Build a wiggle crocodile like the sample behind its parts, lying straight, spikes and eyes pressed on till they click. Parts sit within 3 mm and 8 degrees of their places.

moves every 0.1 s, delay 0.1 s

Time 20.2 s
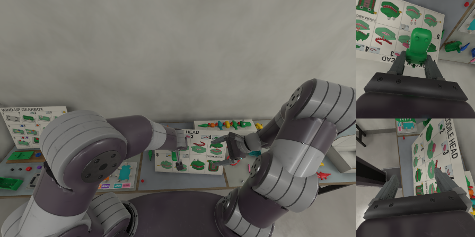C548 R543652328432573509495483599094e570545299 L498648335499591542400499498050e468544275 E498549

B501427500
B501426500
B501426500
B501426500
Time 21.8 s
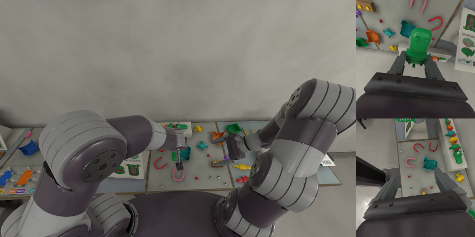C548 R542652327432573509495483599094e566545299 L497648335499591542400499498050e464544275 E498549

B501451500
B501455500
B501458500
B500462500
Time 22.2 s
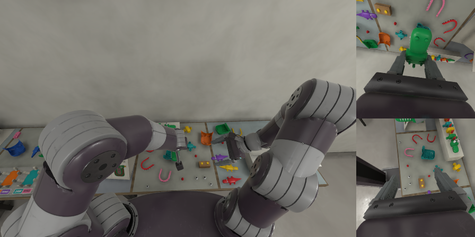C548 R542652327432573509495483599094e566545299 L497648335499591542400499498050e465544275 E498549

B500467500
B500471500
B501475500
B501479500
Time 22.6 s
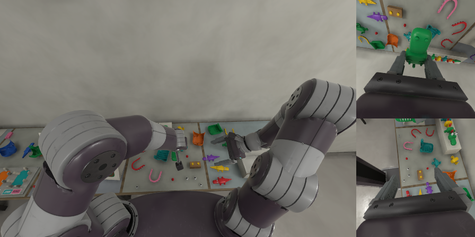C548 R542652328432573509495483599094e567545299 L497648335499591542400499498050e466544275 E498549

B500484500
B500489500
B500493500
hold
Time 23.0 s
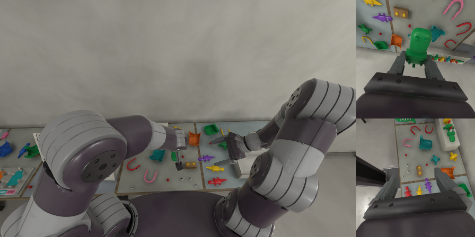C548 R542652327432573509495484599094e568545299 L497648335498591542400499498050e467544275 E498549

hold
hold
Le502498501
Re501499501 Le505493506
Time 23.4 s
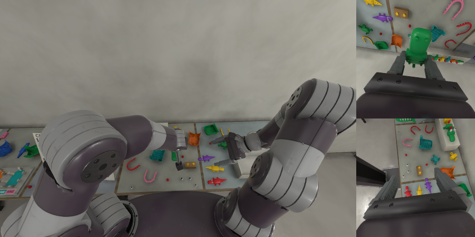C548 R543652328432573509495483599094e569545299 L498648335499591542400499498050e468544275 E498549

hold
hold
hold
hold
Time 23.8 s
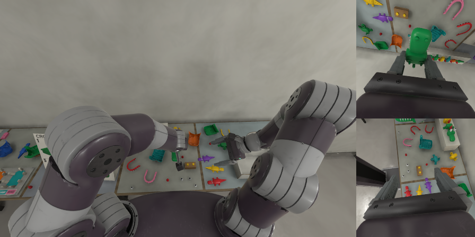C548 R543653327432573509495484599094e569546300 L498649335499591542400499498050e469543277 E498549

hold
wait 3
R500502502500502499500 L499506499498500499500
R500505507499505497500 L499516498495501497500
R501510513498509494500 L499529498492502494500
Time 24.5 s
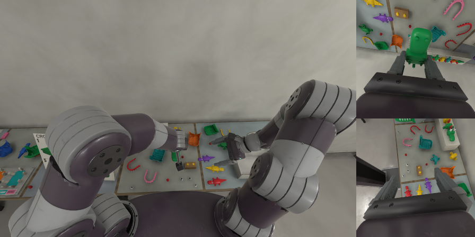C548 R543653328433573510496484599094e570546300 L498650335499591540400500498050e469543278 E498549

R503514518498512493500 L499539497489502492500
R503515519498513493500 L499541498491501493500
R503514518498513493500 L499539498494501494500
R503513516499512493500 L499537497496501494500e506524524
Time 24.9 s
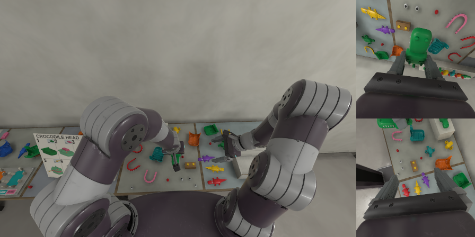C548 R544658334440579516508486599094e568548303 L498663334507595529400508499050e474549290 E498549

R503511514499511493500 L498535497499501495500
R502511513498510494500 L498534497502500497500
R502509512498509495500 L498530498504500498500
R501508509498508496500 L498523499503500499500
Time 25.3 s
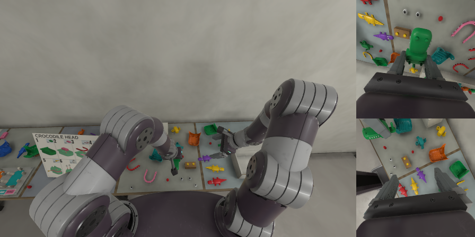C549 R545664342453585523525488596094e564549305 L498680333515596525401515500050e474561294 E498549

R501505507499506497500 L498517499502500500500
R501504506499505498500 L498515499502500500500
R501504505499504498500 L499514499503500500500e498516495
R501504505499504497500e498502507 L499513499
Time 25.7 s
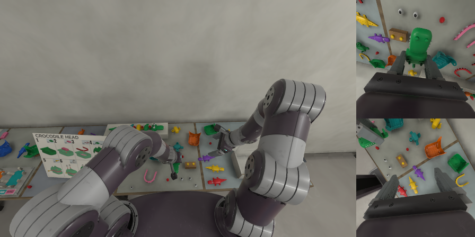C548 R546667345460588525534489593094e563550308 L497689333516595529401516500050e472572290 E498549

R501504505498504497500 L498514500503500501500
R501506507498506497500 L498518500503499502500
R502511513497510496500 L497532500505498505500
R504515518495514494500 L496543501508498508500e526534517
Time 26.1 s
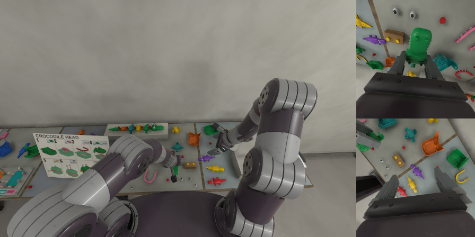C548 R547670348465590525540490591094e561552311 L497696334513594531401514500050e472580289 E498549

R505518520494515493500 L497543501508499508500e528536517
R505518521493516494500e494507513 L497536500506499507500e524533512
R504517520493516494500 L498526499504499505500
R503516519493516494500 L499516499
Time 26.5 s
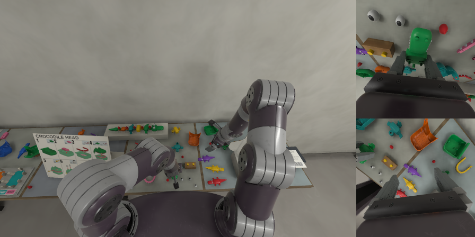C549 R548677355477595523556493583094e557558319 L495713334502592539400503499050e482595296 E498549

R502515517493515495500 L499509499
R502515517493514495500 L499505499
R503515517493514496500 L499502499
R504516517492515496500
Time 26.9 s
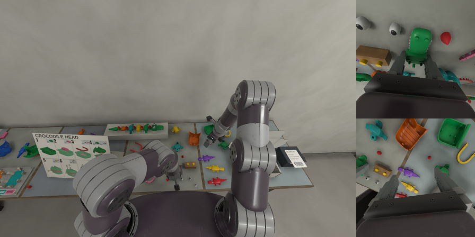C549 R550685365491598515574497567094e553564328 L495719334499591542400500498050e484599296 E498549

R504516517492516496500
R504515517493515496500
R503511513494512497500
R502507508496509498500
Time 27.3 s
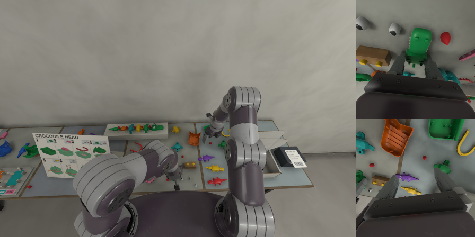C549 R551692373498600504587500549094e551574334 L494719334499591542400499498050e484599296 E498549

R501503503
hold
R499499499500500500500
hold
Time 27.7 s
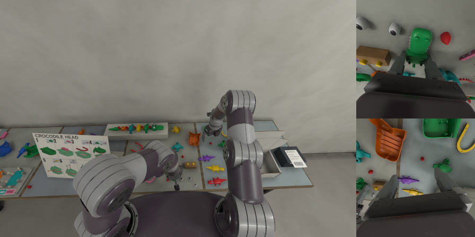C549 R552695375500600500591500542094e551578336 L495719334499591542400500498050e484599296 E498549

hold
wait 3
R499498499
hold
hold
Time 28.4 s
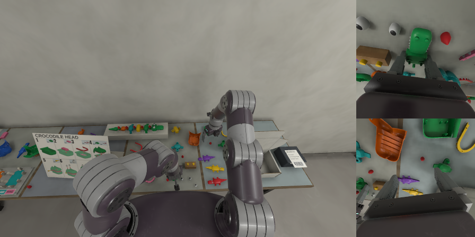C549 R552694375500600500591500542094e551578336 L495719334499591542400499498050e484599297 E498549

L500501499500500500515
hold
R499499499
L499499499
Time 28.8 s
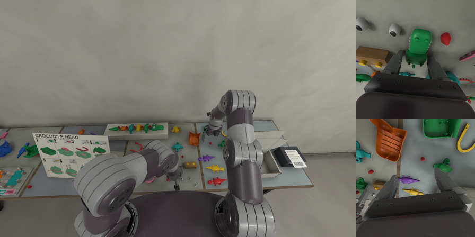C548 R552694375500600500591500542094e551578336 L495719334499591541400499498065e485600297 E498549

hold
L499494499
L499488499
L501483498498502501500
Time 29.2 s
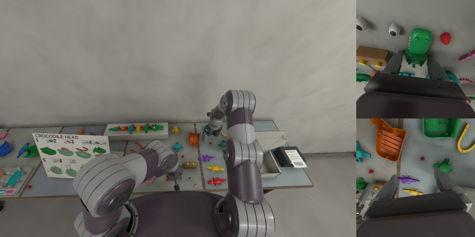C549 R552694375500600500591500542094e551578336 L494719334499591541400499498065e484599296 E498549

L502480496496505502500
L504483495493508503500
L506490492490511503500
L507494491488512504500
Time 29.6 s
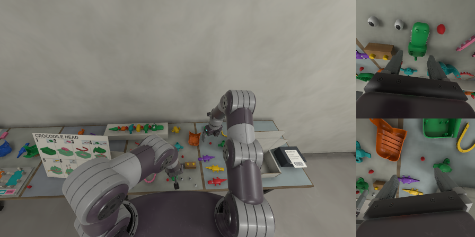C548 R552694375500600500591500542094e551578336 L496711332499593536400497505065e485590297 E498549

L507495491488513504500
L507496491488514504500
L507496490488514503500
L507496491489512502500
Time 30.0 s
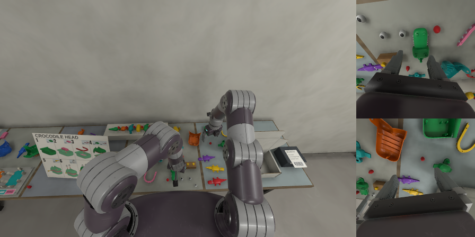C549 R552694375500600500591500542094e551578336 L499709329500598521403495523065e490584305 E498549

L506497493490511502500
L505497494492510502500
L506498494494511500500
L508499492495514499500
